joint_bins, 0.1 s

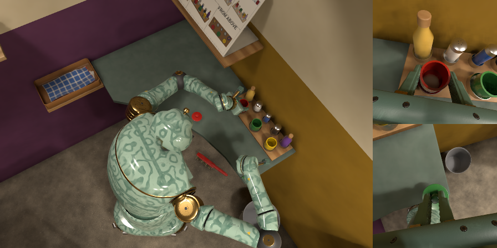R joints 126 55 -99 134 -122 102 46, 450 -206 61, 24 0 -97, 2 -100 0, 15. L joints 82 27 -60 114 72 -122 -75, 623 103 67, 72 -1 -69, -2 -100 0, 51. Torso joints 180. Base. Camera -15 -384 1451, 22 34 -91, 88 -47 3

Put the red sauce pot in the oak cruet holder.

128 128 128 128 128 128 128 0 127 129 128 128 127 129 127 105 128 128 128 128
